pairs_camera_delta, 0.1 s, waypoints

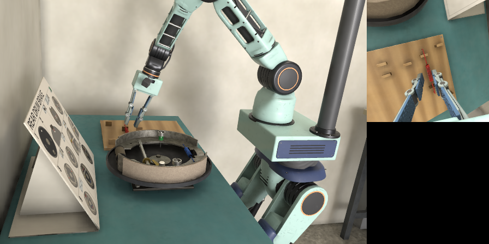R -191 -7 1379, -38 89 23, -89 -29 -35, 26. Base. Camera 514, 9 -94 -32

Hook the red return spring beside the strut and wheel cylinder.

position x=-6 y=+3 z=+6 rotation rx=-0.4 ry=+0.0 rz=+0.7 | base forward=+0 left=+0 turn_left=+0.0
